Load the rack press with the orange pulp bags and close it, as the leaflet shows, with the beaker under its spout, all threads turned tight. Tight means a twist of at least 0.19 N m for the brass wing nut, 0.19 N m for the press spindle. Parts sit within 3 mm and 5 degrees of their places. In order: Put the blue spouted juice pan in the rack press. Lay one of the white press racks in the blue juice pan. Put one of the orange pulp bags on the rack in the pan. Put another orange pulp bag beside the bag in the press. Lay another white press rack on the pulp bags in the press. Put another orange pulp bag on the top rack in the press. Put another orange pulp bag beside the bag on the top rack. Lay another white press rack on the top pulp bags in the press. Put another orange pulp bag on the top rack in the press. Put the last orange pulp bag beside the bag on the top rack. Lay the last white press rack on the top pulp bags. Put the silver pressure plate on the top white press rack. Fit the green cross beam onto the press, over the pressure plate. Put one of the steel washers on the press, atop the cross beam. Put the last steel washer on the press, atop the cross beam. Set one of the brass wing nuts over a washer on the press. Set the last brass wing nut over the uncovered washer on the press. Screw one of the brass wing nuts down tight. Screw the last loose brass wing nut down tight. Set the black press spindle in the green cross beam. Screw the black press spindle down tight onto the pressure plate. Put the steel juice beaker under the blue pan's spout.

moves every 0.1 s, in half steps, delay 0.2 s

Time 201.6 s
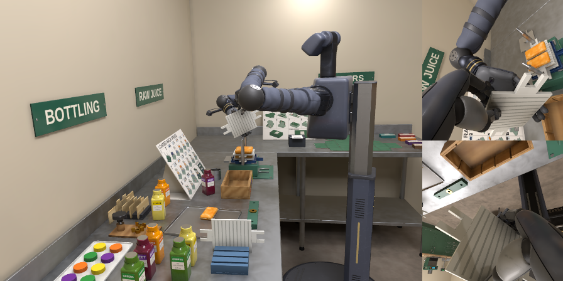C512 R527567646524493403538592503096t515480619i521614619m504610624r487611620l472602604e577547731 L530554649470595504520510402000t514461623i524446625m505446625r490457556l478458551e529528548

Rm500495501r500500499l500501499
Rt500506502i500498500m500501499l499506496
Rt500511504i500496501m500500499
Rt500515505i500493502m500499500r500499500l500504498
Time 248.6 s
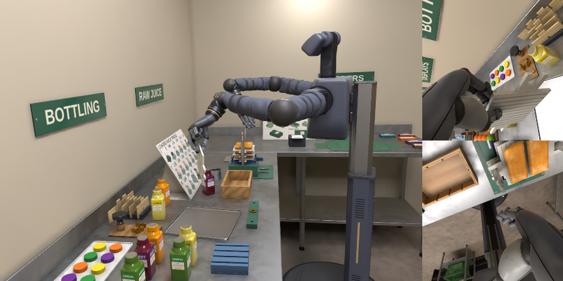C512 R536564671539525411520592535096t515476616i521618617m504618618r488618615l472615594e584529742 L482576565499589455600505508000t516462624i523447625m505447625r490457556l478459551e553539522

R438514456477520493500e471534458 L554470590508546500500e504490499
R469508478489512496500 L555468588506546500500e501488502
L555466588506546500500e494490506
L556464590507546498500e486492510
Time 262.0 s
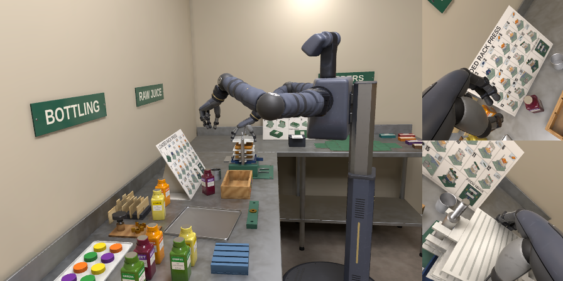C512 R536604711495600503402494518096t515480619i521609622m504606625r488608620l472607600e614537766 L493564616500600499575500434020t514471624i524436625m506436625r490459566l478460559e544535530

R500510500
hold
hold
Rt499503501i500496501m500497500r500498501
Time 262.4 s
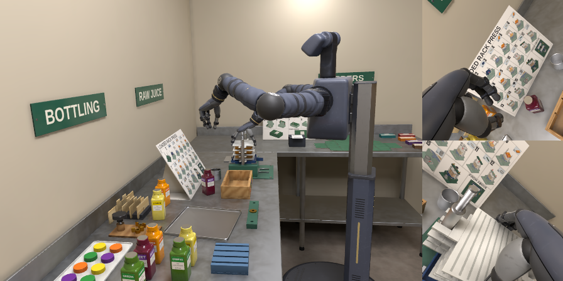C512 R536608711495600502402495519096t515480619i521609622m504606625r488608620l472607600e613541766 L493564617500600499575500434020t514471624i524436625m506436625r490459566l478460559e544535530

Rt499500500i500499500m500500501r500500501
R500500500t500498499i500501499m500502499r500502499l500502499
Rt500497498i500503498m500503498r500503498l500503498
Rt500497498i500504498m500504497l500504497
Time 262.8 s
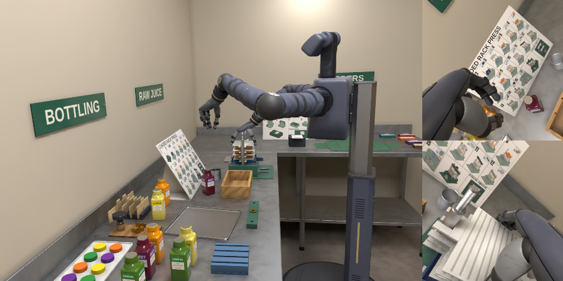C512 R536608711495600502402495519096t515478618i521610622m504607626r488609621l472607600e613541766 L493564617500600499575500434020t514471624i524436625m506436625r490459566l478460559e544535530

Rt499495496i500508495m500510493r500507495l500507495
Rt498497498i500506496m500509494r500507496
Rt500500499
Rt501502501i500501499r500503498
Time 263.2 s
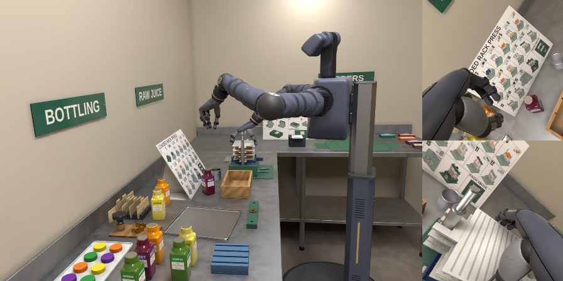C512 R536608711495600502402495519096t514474615i521617618m504616619r488615616l472614595e613541766 L493564617500600499575500434020t514471624i524436625m506436625r490459566l478460559e544535530

Rr500502499
R502488501
R502470501e504478501
R500454500e504470501
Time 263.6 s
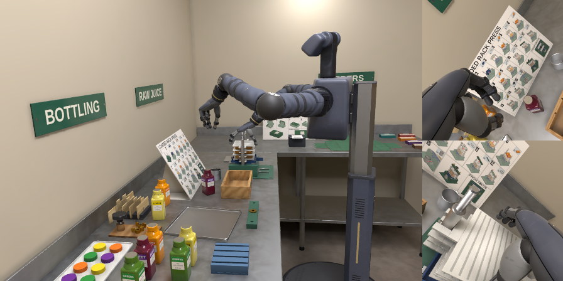C512 R536608711495600502402495519096t515475616i521618617m504618618r487618614l472615594e613541766 L493564617500600499575500434020t514471624i524436625m506436625r490459566l478460559e544535530

R500448500e506470502
R500460500e506478502
R500480500e502490501
Re500498500
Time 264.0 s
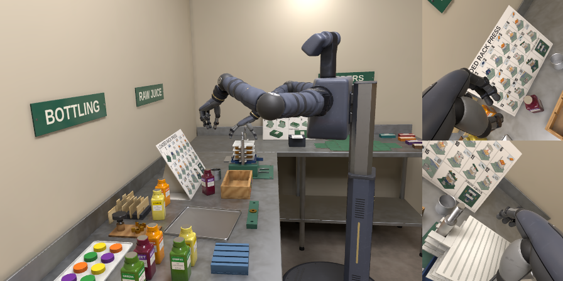C512 R536598711495600502402494518096t515476616i521618617m504618618r487619614l472615594e615535766 L493564616500600499575500434020t514471624i524436625m506436625r490459566l478460559e544535530

hold
hold
hold
hold
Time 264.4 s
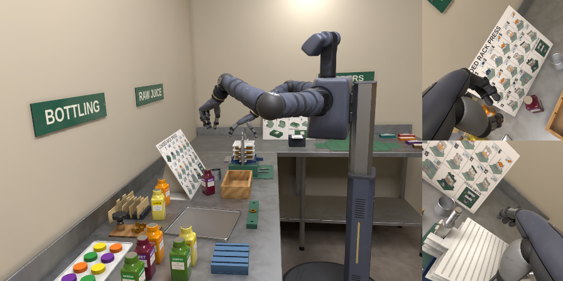C512 R536597711495600502402495519096t515476616i521618617m504618618r487619614l472615594e615535766 L493564616500600499575500434020t514471624i524436625m506436625r490459566l478460559e544535530

Rt500501501i500498502m500499501r500498501
Rt501505504i501494505m501496503r499481503l500492505
Rt503508505i502491506m502492505r500439492l502463513
Rt503510506i502490506m502490506r502426465l506432495
Rt500508504i502492504m501491505r503445449l507434465
Rt498505502r502479460l505460456
Rr501497485l501491470
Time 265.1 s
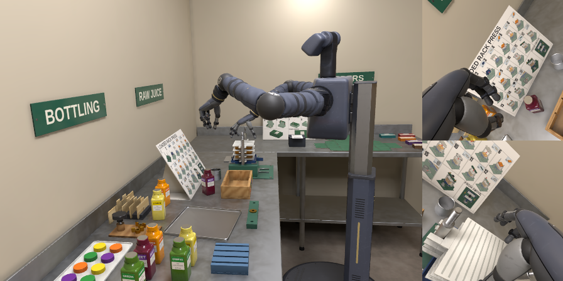C512 R536597711495600502402495519096t518484622i523609623m506610623r488549596l476561602e615535766 L493564617500600499575500434020t514471624i524436625m506436625r490459566l478460559e544535530

Rr501500498l500500488
Rr500500498l500501496
Rr500500497l501500497
hold
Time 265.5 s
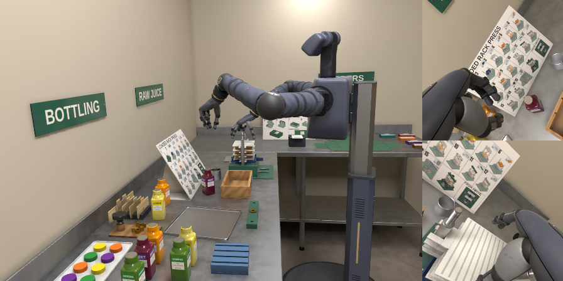C512 R536597711495600502402495519096t516487623i524605624m506606625r490540569l478539562e615535766 L493564617500600499575500434020t514471624i524436625m506436625r490459566l478460559e544535530

hold
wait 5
R467486527t500505501i500496501m500498500
R434474557498500499500t500516502i500488501m500490500
R425474575t500517502i500486501m500488500e497486497
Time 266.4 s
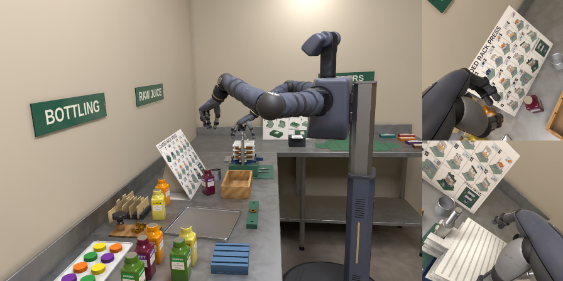C512 R535597711495600502402495518096t515487623i524605624m506606625r490540567l479539559e614534766 L493564617500600499575500434020t514471624i524436625m506436625r490459566l478460559e544535530

R433484584499500498500t500514501i500489500m500488500e497486497
R447496592499500496500t500511500i500490500m500488500e502496501
R461504599t499511500i500489500m500488500e509506505
R477512604499500498500t500505500i500489500m500488500e518512510
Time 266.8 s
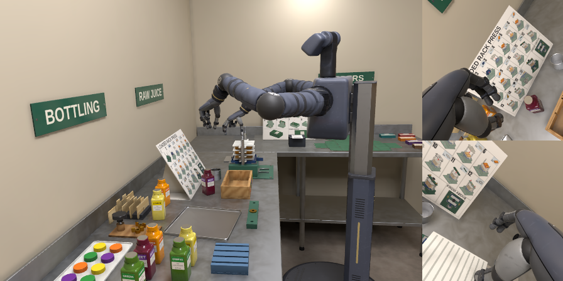C512 R520593728497600501402497519071t516505625i524590626m506593625r490540566l479539559e614532766 L493564617500600499575500434020t514471624i524436625m506436625r490459566l478460559e544535530

R491522606t500503500i500496500m500495500e518516510
R500534602501498498500t500502500i500497500m500495500e520520510
R509548595e520524508
R516560584500500500500t500499500m500499500e520528508 Le501504498
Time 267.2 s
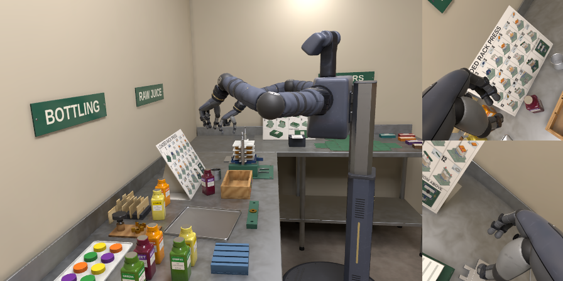C512 R516597750499600500402499518053t515513625i524580626m506581625r490540567l479539559e617535768 L493564617500600499575500434020t514471624i524436625m506436625r490459566l478460559e544534529

R521572575t500505499i500496499m500497499r500500498l500500499e519536508
R524578566t500501500i500498500m500499500r500500499l500501500e517532505
R529590557t500507499i500497499m500496499r500500498l500500499
R527592550t500499500i500502500m501501500r500500501l500500501
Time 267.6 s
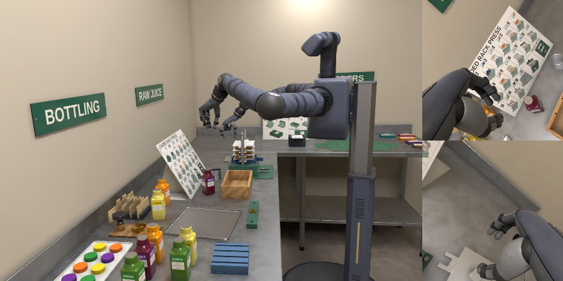C512 R519610768500600500402500518047t515515624i524577625m506578625r490540566l479539559e621542769 L493564617500600499575500434020t514471624i524436625m506436625r490459566l478460559e544534530

R527588542
R516554524
R506518508
hold
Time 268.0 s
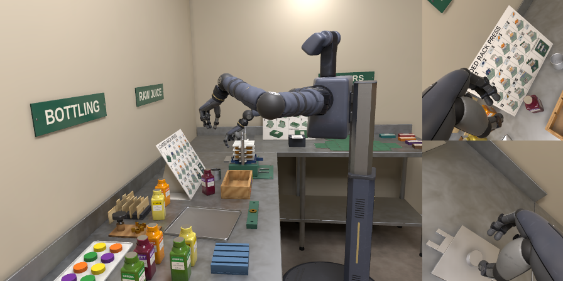C512 R525629778500600500402500518047t515516624i524578625m507578625r490540566l478539560e623551769 L493564617500600499575500434020t514471624i524436625m506436625r490459566l478460559e544534529

hold
R500500500
R499504502
R500522500
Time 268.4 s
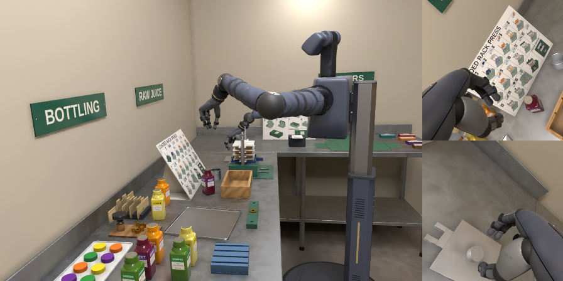C512 R525630778500600500402500518048t515515624i524578625m507578625r490540566l478539560e623551769 L493564616500600499575500434020t514471624i524436625m506436625r490459566l478460559e544534529

R498542499
R500552500
R498548499
R500540500
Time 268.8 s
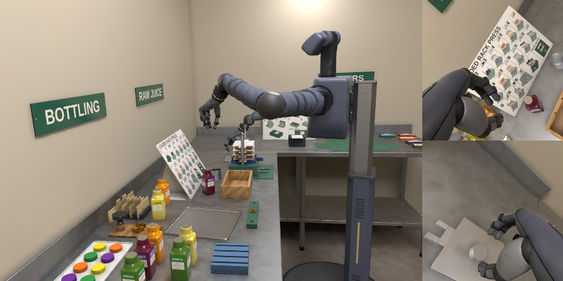C512 R525634778500600500402500518048t515515624i524578625m507578625r490540566l478539560e622553768 L493564617500600499575500434020t514471624i524436625m506436625r490459566l478460559e544534529

R500530500e487510494
R500516500e490502497
Re498500499
hold
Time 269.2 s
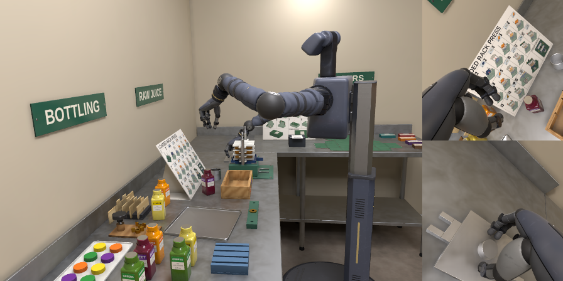C512 R525644778500600500402500518048t515515624i524578625m507578625r490540566l478539560e619558766 L493564617500600499575500434020t514471624i524436625m506436625r490459566l478460559e544535530

Rt500504500i500496500m500496500
Rt500505500i500495500
Rt500505500m500496500
Rt500504500i500496500m500496500
